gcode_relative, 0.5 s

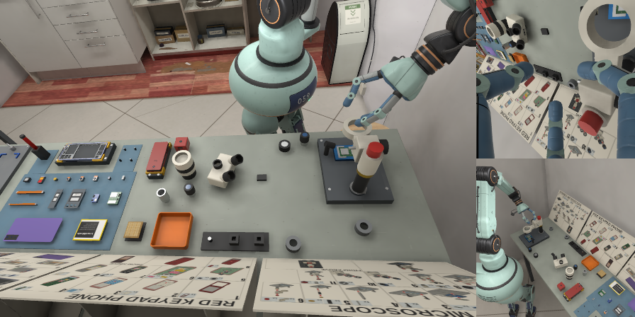R 355 -146 1039, -40 -54 -74, 90 -8 -43, 54, tips 0 -35 146, 30 17 146, -30 17 147. Base. Camera 549 -637 1514, -52 34 -79, 67 73 -13

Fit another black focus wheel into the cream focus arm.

G91 G1 X0.0 Y0.0 Z0.0 A0.0 B0.0 C0.0 S54.0
M100 (base) -46.2 -12.2 -0.2
